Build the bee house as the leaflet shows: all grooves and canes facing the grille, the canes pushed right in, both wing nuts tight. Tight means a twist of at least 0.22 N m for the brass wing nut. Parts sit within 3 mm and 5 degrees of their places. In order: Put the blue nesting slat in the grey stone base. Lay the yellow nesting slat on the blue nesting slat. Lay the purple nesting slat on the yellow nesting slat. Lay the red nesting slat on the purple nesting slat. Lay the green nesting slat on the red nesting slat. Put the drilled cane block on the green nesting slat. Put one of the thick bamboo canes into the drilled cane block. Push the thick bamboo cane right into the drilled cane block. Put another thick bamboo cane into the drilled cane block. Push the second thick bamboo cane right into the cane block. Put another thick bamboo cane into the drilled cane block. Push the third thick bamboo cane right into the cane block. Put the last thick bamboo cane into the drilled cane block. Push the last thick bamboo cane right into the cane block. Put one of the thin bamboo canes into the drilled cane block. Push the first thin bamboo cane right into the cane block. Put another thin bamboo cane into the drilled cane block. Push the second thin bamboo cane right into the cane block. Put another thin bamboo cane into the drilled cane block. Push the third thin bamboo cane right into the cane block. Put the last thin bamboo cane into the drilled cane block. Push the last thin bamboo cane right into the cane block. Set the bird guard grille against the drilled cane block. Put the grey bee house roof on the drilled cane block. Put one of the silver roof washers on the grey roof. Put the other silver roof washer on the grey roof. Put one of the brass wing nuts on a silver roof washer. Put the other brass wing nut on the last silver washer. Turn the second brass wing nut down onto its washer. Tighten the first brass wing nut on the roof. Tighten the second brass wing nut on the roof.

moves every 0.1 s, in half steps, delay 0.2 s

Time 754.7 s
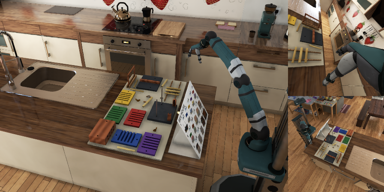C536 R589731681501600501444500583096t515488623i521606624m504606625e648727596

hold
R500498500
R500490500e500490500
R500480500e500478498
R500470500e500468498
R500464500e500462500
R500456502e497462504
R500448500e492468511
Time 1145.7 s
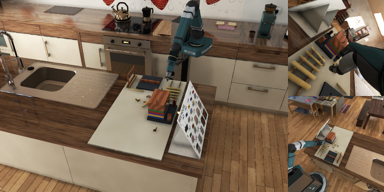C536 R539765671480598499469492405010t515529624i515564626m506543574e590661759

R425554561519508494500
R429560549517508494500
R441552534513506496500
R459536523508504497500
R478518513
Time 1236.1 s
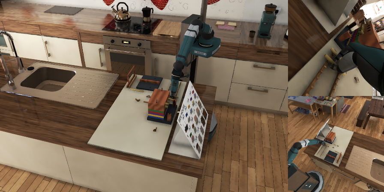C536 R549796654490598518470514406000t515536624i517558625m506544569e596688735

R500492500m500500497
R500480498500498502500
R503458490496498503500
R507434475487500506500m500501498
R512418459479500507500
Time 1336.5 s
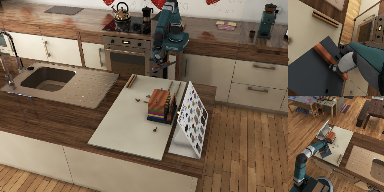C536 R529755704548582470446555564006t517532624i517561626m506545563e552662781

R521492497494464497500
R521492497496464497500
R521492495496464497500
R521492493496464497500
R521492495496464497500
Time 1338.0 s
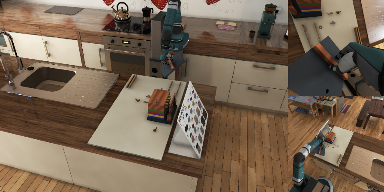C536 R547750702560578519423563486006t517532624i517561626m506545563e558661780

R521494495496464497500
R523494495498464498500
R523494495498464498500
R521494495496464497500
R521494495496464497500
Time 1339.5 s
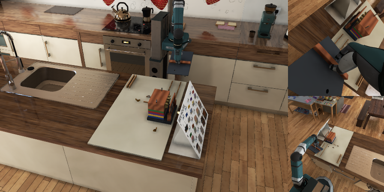C536 R564746699517583554477556421006t517532624i517561626m506545563e566661780

R527492498483468504500
R526492500479470503500
R528492502477472505500
R530492502473476504500
R528492502471480504500
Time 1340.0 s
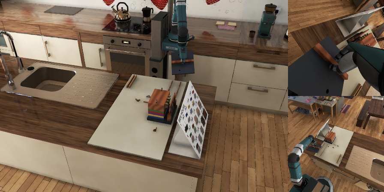C536 R570745698498590543501543410006t517532624i517561626m506545563e569657786

R528492502469482504500
R528492502467486502500
R528494504467488502500
R526494503469490502500
R520494503474492500500
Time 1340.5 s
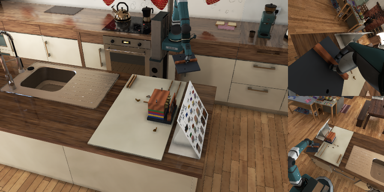C536 R577744697489598516518517403006t517532624i517561626m506545563e571652798

R514496502482494500500
R510498501490496501500
hold
hold
hold
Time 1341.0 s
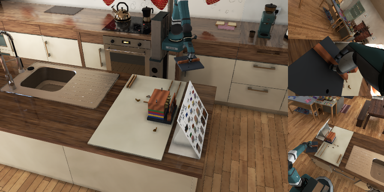C536 R581743697487599494524498403006t517532624i517561626m506545563e572649805

B501500497
B507500489
B515500477
R502500498 B523499464
B530499453
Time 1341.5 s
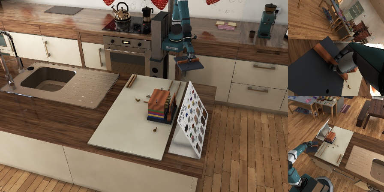C536 R580743696487599494523497403006t517532624i517561626m506545563e572649804

B537498444
R498498498 B542498436
B546497429
B549497425
B550496423
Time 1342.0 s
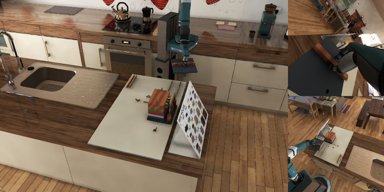C536 R569743685486599497503497400006t517532624i517561626m506545563e582649794

R500500500 B550496422
B550496424
B548497429
B544497435
B539498441
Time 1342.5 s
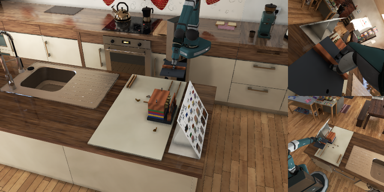C536 R550743675486599501476497403006t517532624i517561626m506545563e592649774

B533498450
R500498502 B526498460
B519499471
B511499485
R502496502
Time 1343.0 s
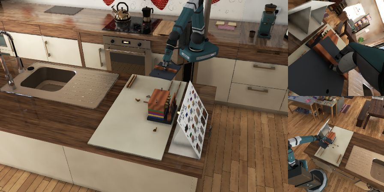C536 R534743669486599504456498410006t517532624i517561626m506545563e597649758

hold
hold
hold
hold
R500498488500498500500 B500500500
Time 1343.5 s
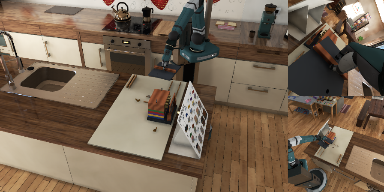C536 R533743669487599504454497411006t517532624i517561626m506545563e597649756

R498498473500496500500
R495500451500494500500
R493500432500492500500
R492498422498492502500
R493498418498492502500
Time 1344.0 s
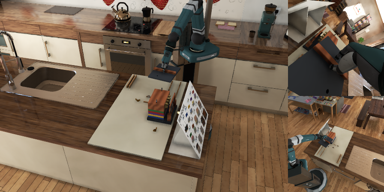C536 R533743663486599504457498410006t517532624i517561626m506545563e595651752

R493500416498492502500
R493504416500492502500
R493506416500492502500
R495508419498492502500
R495510419498494502500
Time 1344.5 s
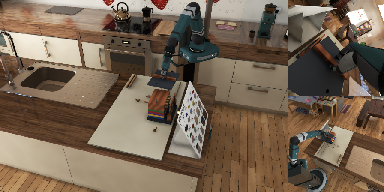C536 R530744639485599503464498407006t517532624i517561626m506545563e588658737

R493512418498494502500
R493512420498494502500
R494510427498494502500
R498508443
R499504464
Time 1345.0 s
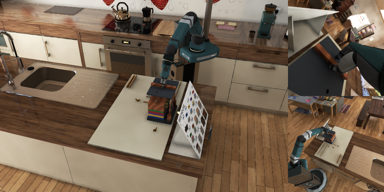C536 R528747617484599502470497405006t517532624i517561626m506545563e582670722

R498500484
hold
hold
hold
R502504500
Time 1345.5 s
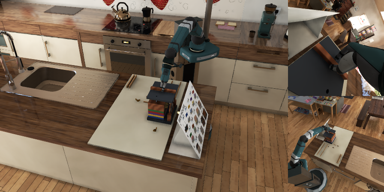C536 R527748610484599501471496404006t517532624i517561626m506545563e580677715

R502510502500498502500
R502512502
R500510502
hold
R500502500
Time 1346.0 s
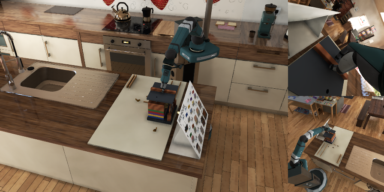C536 R527750611483599500472495404006t517532624i517561626m506545563e580677715

hold
hold
hold
R500506502e500508500
R502516502e500518500
R502518500e500522500
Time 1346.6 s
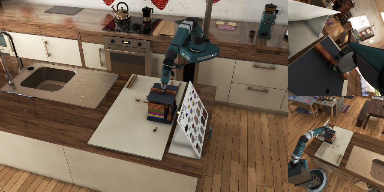C536 R527751611483599500472495404006t517532624i517561626m506545563e580678715

R500510500
hold
hold
hold
hold
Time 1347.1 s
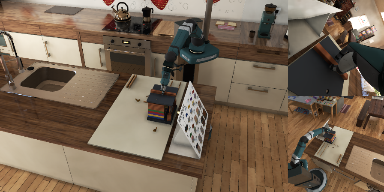C536 R527755611483599500472495404006t517532624i517561626m506545563e580681715

R502504500e500506500
R500514500e500518500
R500520500e500524500
R500514500e500518500
hold
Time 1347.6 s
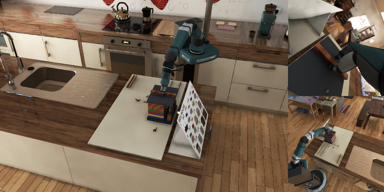C536 R527756611483599500472496404006t517532624i517561626m506545563e580683715

hold
Rt501521492
hold
hold
R500500502t501511497i501490497
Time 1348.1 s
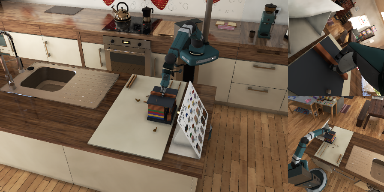C536 R527758611483599500472495404006t516532624i517561626m506545563e580685715

Rt500499500i500499500
Rt500498500i500502500
Rt500496500i500504500
Rt500495500i500506499m500500502
Rt499495500i499505499m500501504
Rt499498500i499502500m500498508
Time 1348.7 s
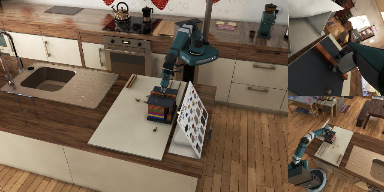C536 R527758611483599500472495404011t516529624i516565626m506545563e580685715

Rm500498508
Rm500498505
Rm500500502
Rm500501502
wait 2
R502496500
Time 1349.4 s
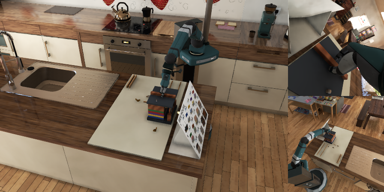C536 R527758611483599500472495404015t515526624i516568626m506543573e580685715

R502484500e500484498
R500468500e500468498
R500454500e500458500
R500450500e500458500
R500454500e500458500
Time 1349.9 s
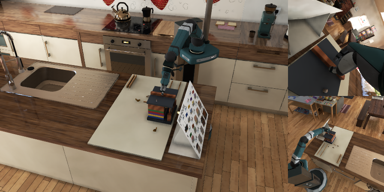C536 R527753611483599500472495404016t515526624i516568626m506544574e580681715

R500458500e500460500
R500462500e500462500
R500462500e500462500
R500468500e498464498
R500484500e499474496
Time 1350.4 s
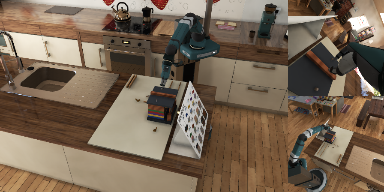C536 R527742611483599500472496404016t515526624i516568626m506544574e580670716

hold
hold
hold
hold
hold
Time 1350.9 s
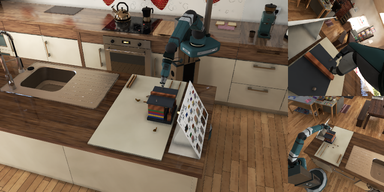C536 R527739611483599500472496404016t515526624i516568626m506544574e580665715

R500498500t499498501i499504501
Rt499488502i499515502
Rt500476501i500527500
Rt501470499i501529498
Rt501476497i501522496
Rt500485497
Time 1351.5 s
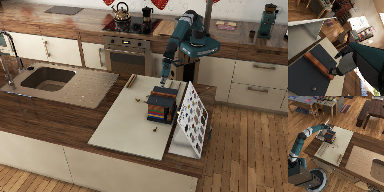C536 R527738611483599500472495404028t515518626i515578628m506544574e580665715

hold
hold
hold
Rt500499500 B500500495
B500500483
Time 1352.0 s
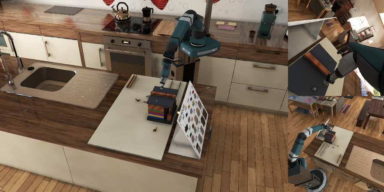C536 R527738611483599500472495404071t515488623i516605624m506544574e580665715

B500500467
R496500501 B500500452
B500500440
B500500433
R500500500 B500500430
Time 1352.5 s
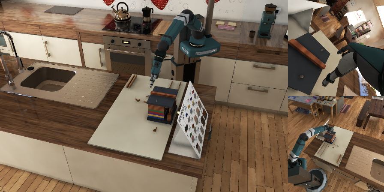C536 R508738620483599502462496408072t515487623i516606624m506544574e574665718

B500500433
B500500440
B500500450
B500500463
R502500500 B500500480
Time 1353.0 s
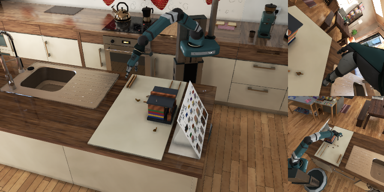C536 R471738648484599506441496420072t515488623i516606624m506544574e558665727

R502500498
hold
hold
R500500500
hold
